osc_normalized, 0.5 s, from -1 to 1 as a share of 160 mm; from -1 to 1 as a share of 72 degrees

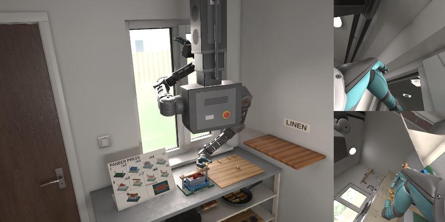R 102 -19 150, -98 -18 10, -18 98 0, 22, tips 17 21 107, 17 71 108, 7 45 63, -11 43 56. L 409 36 978, 85 51 11, 35 -40 -85, 96, tips 15 12 123, 21 -106 124, 4 -106 125, -13 -107 122. Base. Camera -1219 576 982, 93 -23 -28, -26 -96 -7

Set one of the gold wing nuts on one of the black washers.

[0.001, -0.003, -0.042, 0.001, 0.010, 0.000, 0.84, 0.000, 0.000, 0.000, 0.000, 0.000, 0.000, 0.000, 0.000, 0.000, 0.000, 0.000, 0.000, 0.000, 0.000, 0.000, 0.000, 0.000, 0.000, -1.00, 0.000, 0.000, 0.000, 0.000, 0.000, 0.000, 0.000, 0.000, 0.000, 0.000, 0.000, 0.000, 0.000, 0.000, 0.000]
